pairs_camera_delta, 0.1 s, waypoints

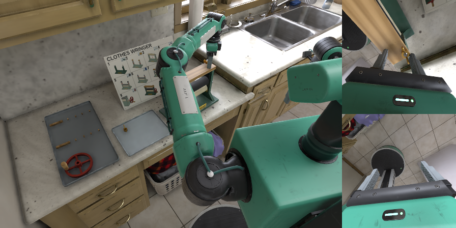R 519 -64 847, 0 68 73, 98 -15 13, 110. L 195 -265 1090, 0 69 72, 9 -72 69, 56. Base. Camera 856, 0 -68 -73

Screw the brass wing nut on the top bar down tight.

R: position x=+0 y=+0 z=+0 rotation rx=+0.1 ry=+0.0 rz=+0.0 | L: position x=+5 y=+0 z=+0 rotation rx=+0.6 ry=+0.1 rz=+0.4 | base forward=+0 left=+0 turn_left=+0.0
